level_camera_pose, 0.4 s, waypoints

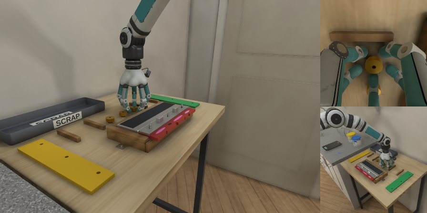R -95 240 693, 0 100 0, 10 0 -99, 44, tips 0 -30 147, 28 -9 146, 18 24 146, -17 24 147, -28 -9 146. Base. Camera 258, 1 32 95, 100 -3 0
R476560423500600500510500401044t500500500i500500500m500500500r500500500l500500500 B500500500

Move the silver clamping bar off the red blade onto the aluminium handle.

R477548423493600507505507400042t500501500i500501500m499499500r501499500
